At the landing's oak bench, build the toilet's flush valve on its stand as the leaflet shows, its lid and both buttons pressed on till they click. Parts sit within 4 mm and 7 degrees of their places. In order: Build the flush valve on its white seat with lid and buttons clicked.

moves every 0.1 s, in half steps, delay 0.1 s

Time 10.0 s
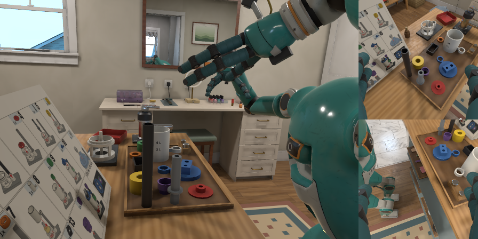C513 R545528485489559420401496510126t500425646i512574647m488574647e591551557 L515507368434556550562504578126t500575645i512426647m488426647e572521284

hold
R500494500 L500494500
R502482499e507478502 L503482500e503484500
R503466500501500502500e512460503 L504464499500500503500e504468499
R503454500500500503500e514446502 L504450499e510452500
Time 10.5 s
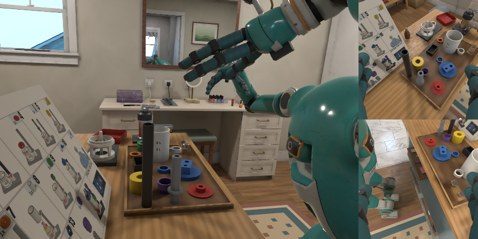C513 R545524485489560421401495510126t500425646i512574647m488574647e592546557 L515503368433556550562504578126t500575645i512426647m488426647e573518284

R503446500e512442503 L503446500e514444499
R500450500e508446501 L503450500e514446499
R500454500501500502500e510448500 L502452499501500502500e514450499
R502456499e514450499 L500456500e516452498
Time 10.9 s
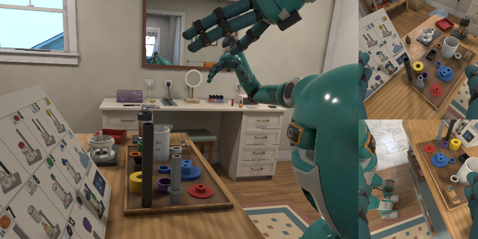C513 R545512485488559420401494510126t500425646i512574647m488574647e595534558 L516491368433555550562505578126t500575645i512426647m488426647e576506284

R503456500e516448498 L502456499e519448499
R501456502e516446498 L503454500e522442499
R500454500e516444498 L500454500e527438500
R500458500e518444497 L497458500e530436500
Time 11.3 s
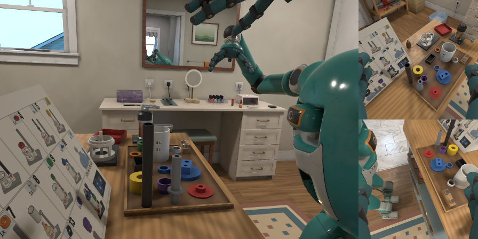C513 R546502485488559420401494510126t500425646i512574647m488574647e598521557 L516481368433555550562505578126t500575645i512426647m488426647e581493284

R497472500e520452497 L494472499499500498500e527446500
R493488500500500497500e518466497 L493490500e517464500
R493504500499500496500 L491506501499500496500e500488500
L494508502e497500500
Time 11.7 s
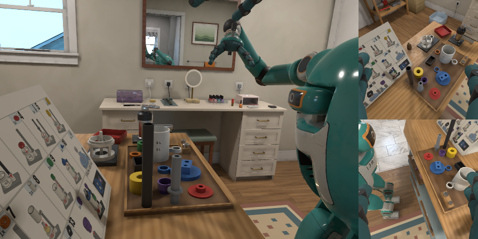C513 R545499485489559420401495510126t500425646i512574647m488574647e601514556 L515478368434556550562504578126t500575645i512426647m488426647e585485284

R498504501 L497504500
hold
hold
B502500502
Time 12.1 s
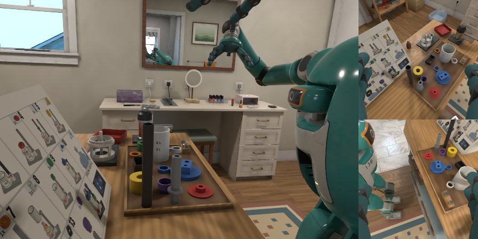C513 R545499485490559420401496510126t500425646i512574647m488574647e601515556 L515479368434557550562503578126t500575645i512426647m488426647e585485284

B511499513
B526499531
B541499548
B550499558
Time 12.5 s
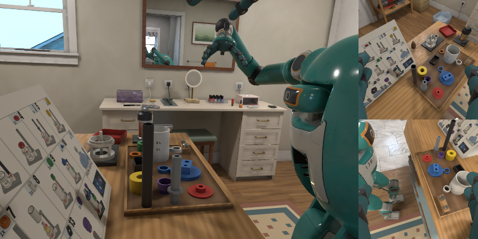C513 R531499480496559420400495502126t500425646i512574647m488574647e580514555 L511478360430556544555504583126t500575645i512426647m488426647e586485282

B552498560
B547498555
B536499542
B521500526
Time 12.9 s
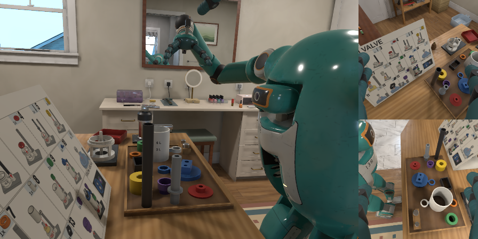C513 R498499464510559420401496484126t500425646i512574647m488574647e538514547 L499479343424557532541503591126t500575645i512426647m488426647e588485279

hold
hold
hold
hold
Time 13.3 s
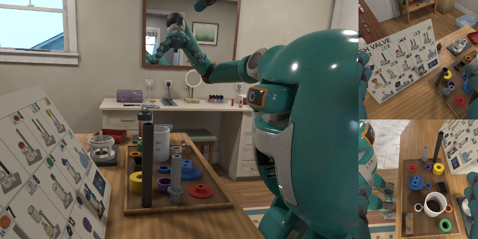C513 R500499463510559420401495484126t500425646i512574647m488574647e535514546 L501478342423556531540504591126t500575645i512426647m488426647e589485279

hold
hold
hold
hold
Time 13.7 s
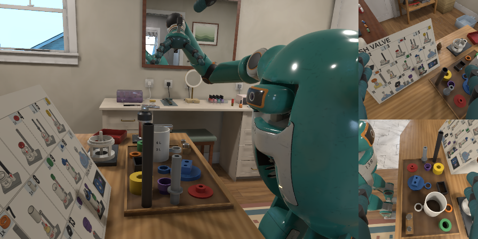C513 R499499463510559420401496484126t500425646i512574647m488574647e535514546 L500478342424556531540504592126t500575645i512426647m488426647e589485279

hold
hold
R497504485500502493500t500507500i500493500m500493500
R496508471498506487500t500512500i500488500m500488500
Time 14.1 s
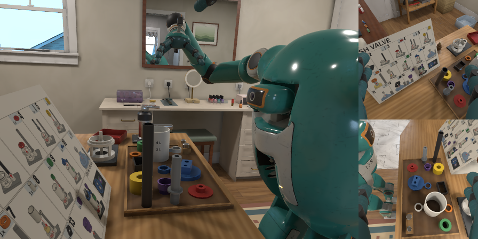C513 R498499462511559420401498485126t500427646i512572647m488572647e534514546 L500478342424556531540504592126t500575645i512426647m488426647e589485279

R494512455499508481500t500511500i500489500m500489500
R491514444501508477500t500509499i500490499m500490499
R490514438501508474500t500507500i500489500m500489500
R490516435504508475500t500506500i500489500m500489500
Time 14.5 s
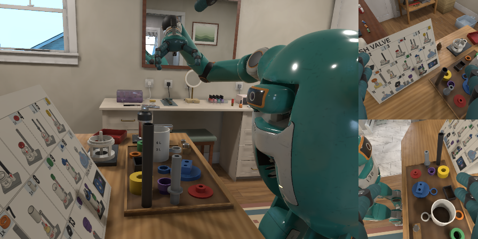C513 R497502451516557419401514490099t500441646i512556647m488556647e529512543 L500478342424556531540504592126t500575645i512426647m488426647e589485279

R490516435508508474500t500506500i500488500m500488500
R490516435511508475500t500506500i500489500m500489500
R489516434513508478500t500507500i500489500m500489500
R489516431516508481500t500508500i500488500m500488500
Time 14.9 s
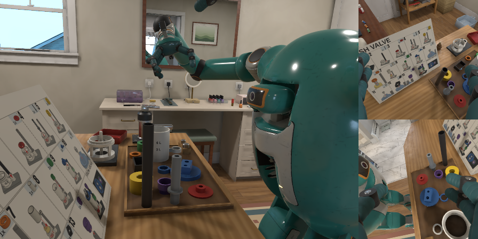C513 R494506436523559423406533497078t500448646i512543647m488543647e517510534 L500478342424557531540504592126t500575645i512426647m488426647e589485279

R489516431518508484500t500509500i500488500m500488500
R490516433521508485500t500509500i500488500m500488500
R492514434523510488500t500509500i500489500m500489500
R490514435524510492500t500511500i500494500m500494500
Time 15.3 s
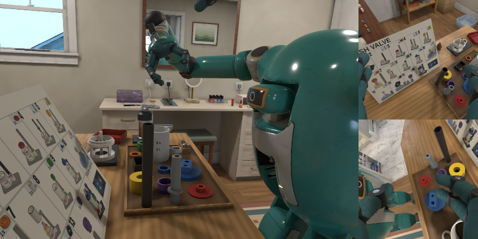C513 R492510422526568431411544509053t500459646i512529647m488529647e505507521 L500478342424557531540504592126t500575645i512426647m488426647e589485279

R491512437524510495500t500512500i500495500m500495500
R492512439525512497500t500512500
R493512440526512501500t500503499i500496499m500496499
R493512443525512504500t500509497i500491498m500491498
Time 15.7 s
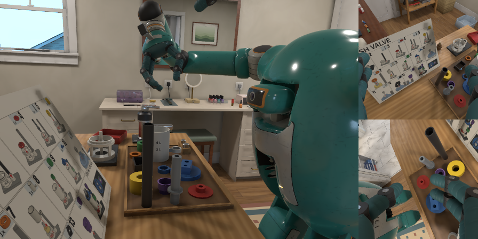C513 R490513409524579443413544524035t500472646i512524647m488524647e496501505 L500478342424557531540504592126t500575645i512426647m488426647e589485279

R491512444522514506500t500503500i500501500m500501500
R493512446521516509500i500503501m500503501
R493510450520516510500
R495510452521516512500i500502500m500502500
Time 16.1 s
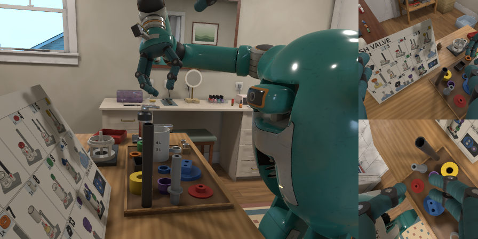C513 R488515397514588455415534540032t500475646i512523647m488523647e492494491 L500478342424556531540504592126t500575645i512426647m488426647e589485279

R496510454519516513500
R496510454518516514500
R495510456516516515500
R495510456516516518500
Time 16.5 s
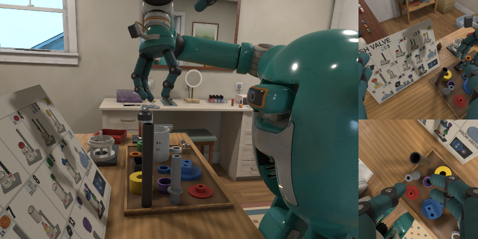C513 R486518387501595467418519554033t500474646i512524646m488524646e491487477 L500478342424556531540504592126t500575645i512426647m488426647e589485279

R496508458514516519500
R498508460511516519500
R498508467509514516500e510474456
R498506477507510512500
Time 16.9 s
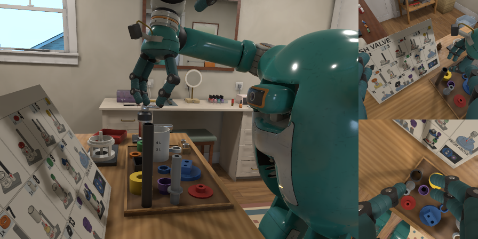C513 R485520379485596477423503564033t500474646i512524646m488524646e492482465 L500478342424556531540504592126t500575645i512426647m488426647e589485279

hold
R499502496
hold
hold
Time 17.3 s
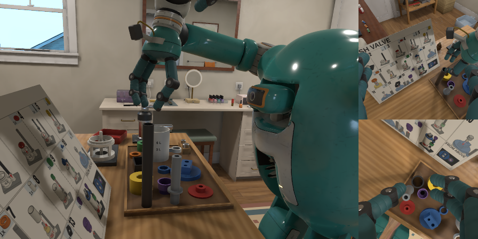C513 R485520378482596479425500566033t500474646i512524646m488524646e493481463 L500478342424556531540504592126t500575645i512426647m488426647e589485279

R502492499
R502488496
R502500496500502500500
R503516498
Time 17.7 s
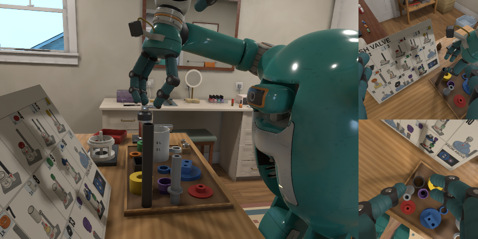C513 R485519377482596479425500566033t500474646i512524646m488524646e493480462 L500478342424556531540504592126t500575645i512426647m488426647e589485279

hold
R500504500
R500500500
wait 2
R499502498503500498500
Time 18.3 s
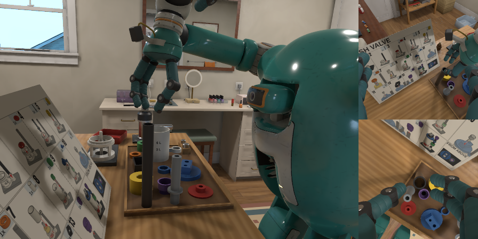C513 R485521377482596479425500566033t500474646i512524646m488524646e493481462 L500478342424556531540504592126t500575645i512426647m488426647e589485279

R497504500508500491500
R498508497513500488500
R498510497517500485500
R498512497517500485500
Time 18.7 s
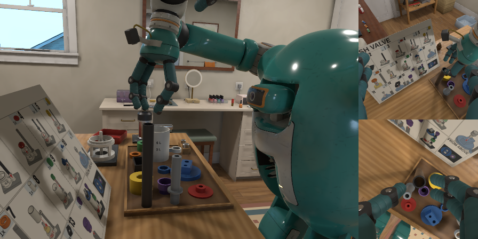C513 R485523377489598486425501566033t500474646i512524646m488524646e494481457 L500478342424556531540504592126t500575645i512426647m488426647e589485279

R499516498517500485500
R499524498516500488500
R499534498511500492500
R499542498506500495500
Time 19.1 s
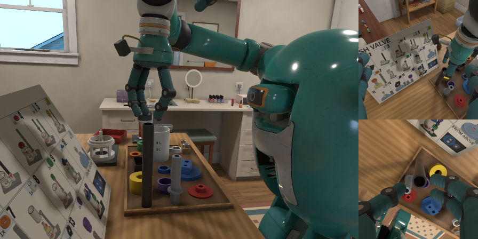C513 R485527376499600498425501566033t500474646i512524646m488524646e495483450 L500478342424556531540504592126t500575645i512426647m488426647e589485279

R498546501
R500546503
R500540500
R500532500
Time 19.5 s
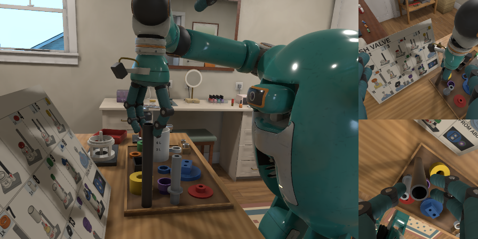C513 R485536377501600500425501566033t500474646i512524646m488524646e494489450 L500478342424556531540504592126t500575645i512426647m488426647e589485279

R502520499
R502510499
R500504500
hold
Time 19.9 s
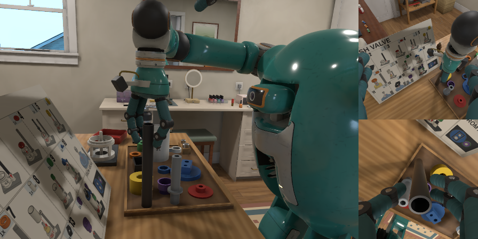C513 R485540376500600499425501566033t500474646i512524646m488524646e494491450 L500478342424556531540504592126t500575645i512426647m488426647e589485279

hold
Rt500505500i500496500m500496500
Ri500495500m500495500
Rt500506500
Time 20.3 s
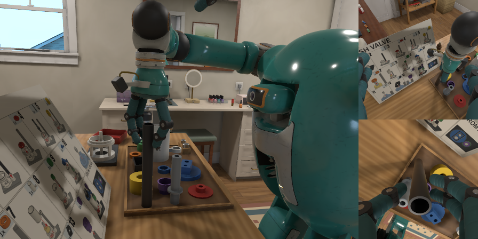C513 R485540377500600499425501566027t500478646i512521646m488521646e494491451 L500478342424556531540504592126t500575645i512426647m488426647e589485279

Rt500506500i500495500m500495500
Rt500505500i500495500m500495500
Rt500506500i500495500m500495500
Rt500501500i500499500m500495500
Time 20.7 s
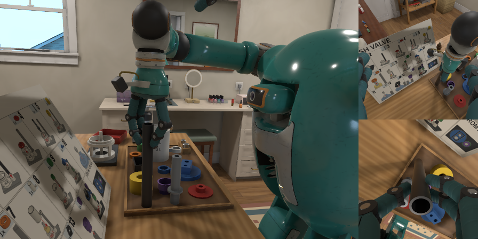C513 R485540377500600499425501566017t500483646i512517647m488517647e494491451 L500478342424556531540504592126t500575645i512426647m488426647e589485279

Rt500507497i500496498m500496498
Rt500513494i500491496m500491496
Rt500519491i500487495m500488495
R500496500t500517492
R500482500m500487495
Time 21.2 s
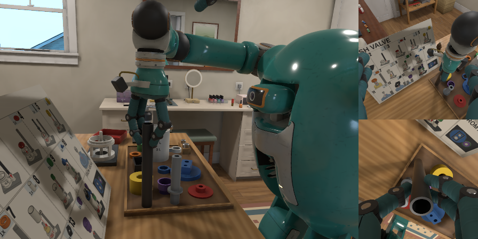C513 R485540377500600499425501567014t500485645i512516646m488516646e494490451 L500478342424556531540504592126t500575645i512426647m488426647e589485279

R500466500t500516493
R500452500
R500444500e506462498
R493432510500504500500
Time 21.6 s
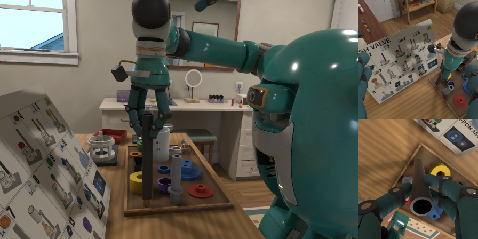C513 R485532377500600499425501566014t500485645i512516646m488516646e495485450 L500478342424556531540504592126t500575645i512426647m488426647e589485279

R485428526500510500500
R469434550500516500500
R456450569500520500500
R447466581500520500500e494468569
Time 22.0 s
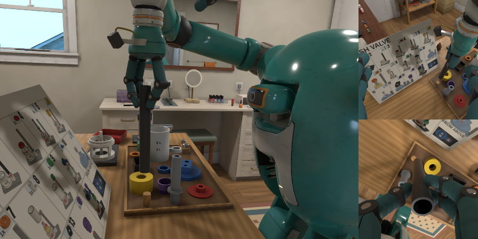C513 R480518384500600499431501573014t500485645i512516646m488516646e494478458 L500478342424556531540504592126t500575645i512426647m488426647e589485279

R445478585500518500500e494470574
R445484587500518500500e496484572
R446492589502518499500e495500568
R443490589502518499500e500498564
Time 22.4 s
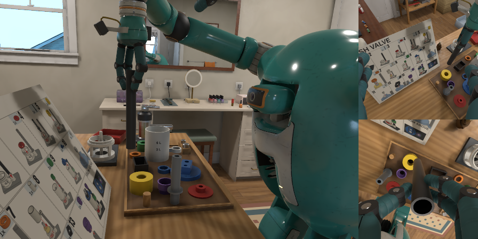C513 R469514403500600499442501582014t500485645i512516646m488516646e493474473 L500478342424556531540504592126t500575645i512426647m488426647e589485279

R445498587502518499500
R445496587500518500500
R447496586500518500500
R445500587501518502500
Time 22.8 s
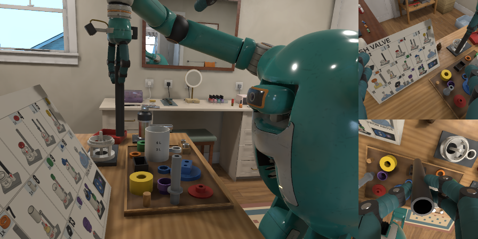C513 R457513422500600499454501589014t500485645i512516646m488516646e494475486 L500478342424556531540504592126t500575645i512426647m488426647e589485279

R445500587501518502500
R443502589500518500500
R445502587500518500500
R447504586501520502500e507498527
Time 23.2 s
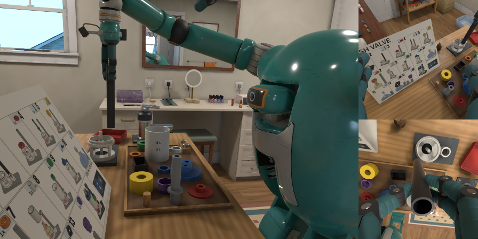C513 R445513441500600499466501594014t500485645i512516646m488516646e495477494 L500478342424556531540504592126t500575645i512426647m488426647e589485279

R451506578501522502500
R465510558501518502500
R479518535502512499500
R489510515
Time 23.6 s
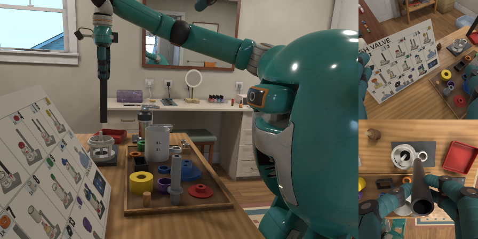C513 R437515456500600499480501598014t500485645i512516646m488516646e496477497 L500478342424556531540504592126t500575645i512426647m488426647e589485279

R496502505501502502500
hold
hold
R498512497503500500500
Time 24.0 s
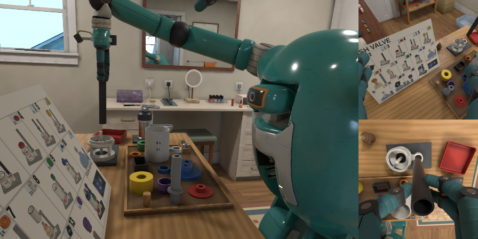C513 R436516457499600499481500598014t500485645i512516646m488516646e496477497 L500478342424556531540504592126t500575645i512426647m488426647e589485279

R495526494506500498500
R496540495
R499548498503500500500
R500542500
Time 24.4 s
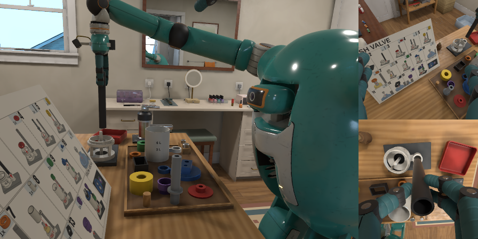C513 R435522456501600502481498598014t500485645i512516646m488516646e495481497 L500478342424556531540504592126t500575645i512426647m488426647e589485279

R500532500
R500516500
R500506500
hold
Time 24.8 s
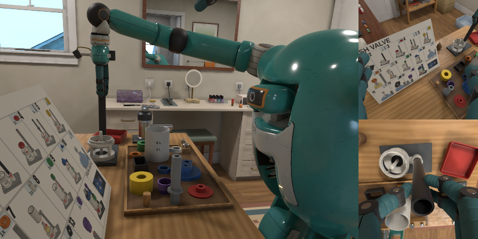C513 R435528457500600503481497598014t500485645i512516646m488516646e495483498 L500478342424556531540504592126t500575645i512426647m488426647e589485279

hold
R502506499499500498500
R503512500
R501514502
R500514500
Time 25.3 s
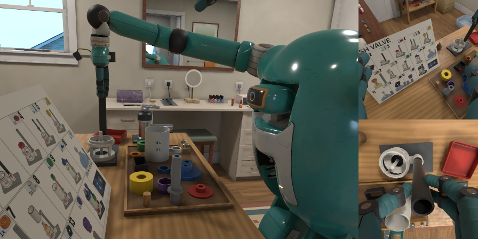C513 R435530457501600502481498598014t500485645i512516646m488516646e495484498 L500478342424556531540504592126t500575645i512426647m488426647e589485279

R500522500t500515494m500486494
R500528500
R498526501
R500516500
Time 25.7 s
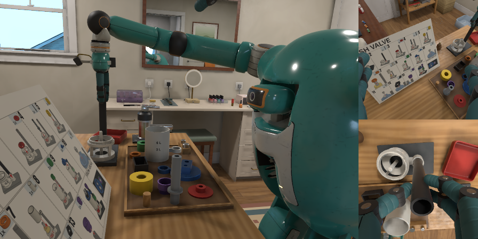C513 R435535457501600502481498598014t500485645i512515646m488516646e495487499 L500478342424556531540504592126t500575645i512426647m488426647e589485279

R500508500
R500502500
hold
hold
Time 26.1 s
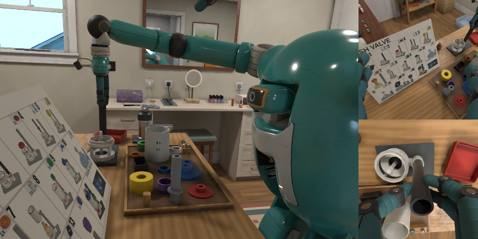C513 R435536457501600502481498598014t500485645i512515646m488516646e495487499 L500478342424556531540504592126t500575645i512426647m488426647e589485279

Rt500508497i500494498m500493498
Rt500501500i500499500m500499500e503492500
Rt500499500i500501500m500501500
R500496500t500498500i500503500m500503500
R500482500t500497499i500504499m500504499
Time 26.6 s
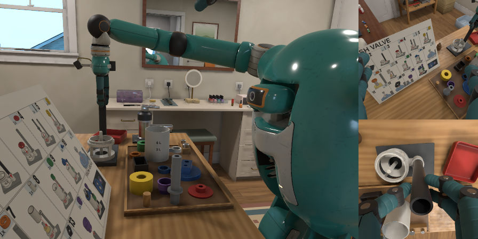C513 R435536457500600502481498598018t500482646i512518646m488518647e495486499 L500478342424556531540504592126t500575645i512426647m488426647e589485279

R500458500t500491500i500508500m500508500
R503440500t500492500
R513438501498496501500
R544460500496484501500
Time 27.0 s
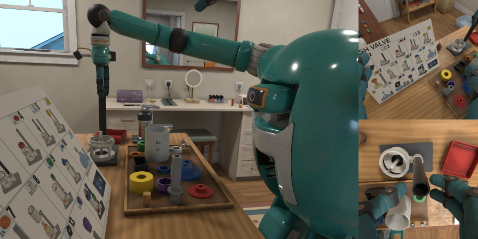C513 R436525456500600502480498598034t500474646i512525646m488525646e496481499 L500478342424556531540504592126t500575645i512426647m488426647e589485279

R578488498493474500500
R597508491491470501500e532502578
R603514479490470503500e532500568
R604520469491470501500e527502550
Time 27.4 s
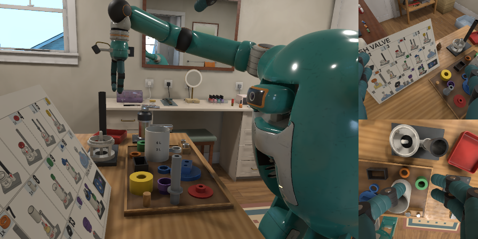C513 R455525454498600496461503592035t500474645i512525646m488525646e502481514 L500478342424556531540504591126t500575645i512426647m488426647e589485279

R602524460492470503500
R599528455492472503500
R595528450491474501500
R591528445494474502500
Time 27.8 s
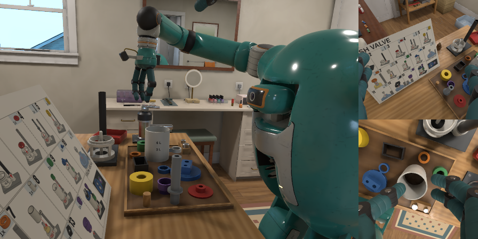C513 R476530444495599490442505581035t500474645i512525646m488525646e505482519 L500478342424556531540504592126t500575645i512426647m488426647e589485279

R588532441494474502500
R583532437492474503500
R580532434494474505500
R577534429494474505500e471514450
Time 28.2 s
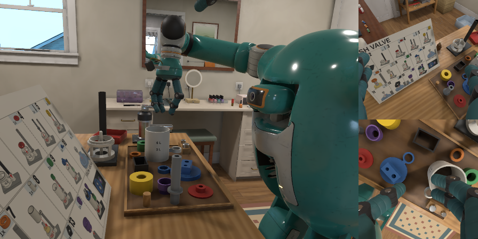C513 R494537431494599486427506568035t500474645i512525646m488525646e501486513 L500478342424556531540504592126t500575645i512426647m488426647e589485279

R572536425494474505500e468516439
R565538423492474506500e468522426
R561542418492474506500e469528416
R554544418493474508500
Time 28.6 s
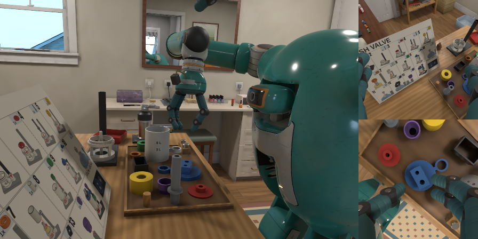C513 R509547411493597479414504551035t500474645i512525646m488525646e494490498 L500478342424556531540504592126t500575645i512426647m488426647e589485279

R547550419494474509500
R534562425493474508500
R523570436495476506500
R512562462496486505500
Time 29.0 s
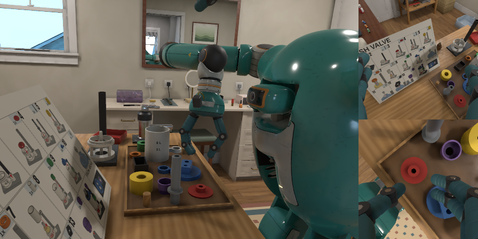C513 R515558397492596475407501536035t500474645i512525646m488525646e490500480 L500478342424556531540504592126t500575645i512426647m488426647e589485279

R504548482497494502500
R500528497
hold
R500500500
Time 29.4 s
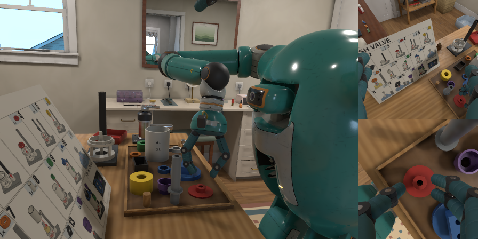C513 R516565394491596473406501533035t500474645i512525646m488525646e490504478 L500478342424556531540504592126t500575645i512426647m488426647e589485279

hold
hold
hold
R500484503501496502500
